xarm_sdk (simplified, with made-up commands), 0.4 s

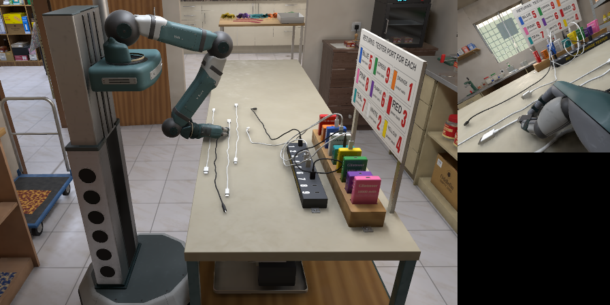R 383 156 8, 48 80 -36, 86 -51 1, 5, tips 17 31 124, 17 57 125, 6 44 67. Base. Camera 438 -1291 639, -3 89 -45, 100 2 -1
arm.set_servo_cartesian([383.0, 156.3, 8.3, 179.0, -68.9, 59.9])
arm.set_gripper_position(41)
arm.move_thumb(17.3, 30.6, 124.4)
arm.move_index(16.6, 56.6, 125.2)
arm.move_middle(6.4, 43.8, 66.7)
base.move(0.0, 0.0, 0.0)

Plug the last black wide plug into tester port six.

arm.set_servo_cartesian([387.1, 151.8, 40.8, 179.4, -59.7, 60.6])
arm.set_gripper_position(0)
arm.move_thumb(16.2, 48.5, 119.4)
arm.move_index(18.6, 41.8, 119.3)
arm.move_middle(6.4, 44.8, 63.7)
